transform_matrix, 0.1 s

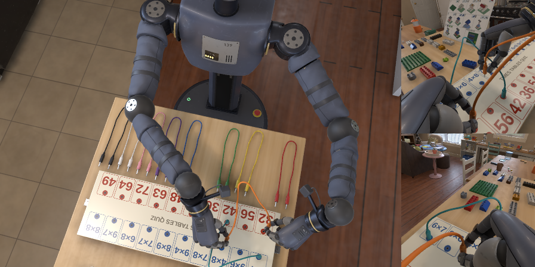R 711 144 117, -2 52 -86, 99 15 7, 0, tips 14 35 125, 17 57 126, 7 44 65, -10 42 58, -21 41 53. L 647 269 114, -18 -48 -86, -90 44 -6, 0, tips 14 -35 124, 16 -57 126, 7 -45 64, -10 -43 57, -22 -42 52. Base. Camera 854 120 1291, -36 -10 -93, -23 97 -1
right matrix: -0.168 0.986 -0.021 0.711 0.842 0.154 0.517 0.144 0.513 0.069 -0.856 0.117; gripper: 0.000; thumb: 0.014 0.035 0.125; index: 0.017 0.057 0.126; middle: 0.007 0.044 0.065; ring: -0.010 0.042 0.058; little: -0.021 0.041 0.053
left matrix: -0.408 -0.895 -0.180 0.647 -0.758 0.442 -0.479 0.269 0.508 -0.059 -0.859 0.114; gripper: 0.000; thumb: 0.014 -0.035 0.124; index: 0.016 -0.057 0.126; middle: 0.007 -0.045 0.064; ring: -0.010 -0.043 0.057; little: -0.022 -0.042 0.052
base: 0.000 0.000 0.000

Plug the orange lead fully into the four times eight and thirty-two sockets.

right matrix: -0.079 0.996 -0.039 0.727 0.815 0.088 0.573 0.138 0.574 0.013 -0.819 0.097; thumb: 0.016 0.043 0.122; index: 0.017 0.048 0.123; middle: 0.007 0.044 0.066
left matrix: -0.324 -0.921 -0.216 0.654 -0.749 0.390 -0.535 0.266 0.577 -0.012 -0.816 0.094; thumb: 0.016 -0.045 0.121; index: 0.017 -0.047 0.122; middle: 0.007 -0.045 0.063; little: -0.022 -0.042 0.051
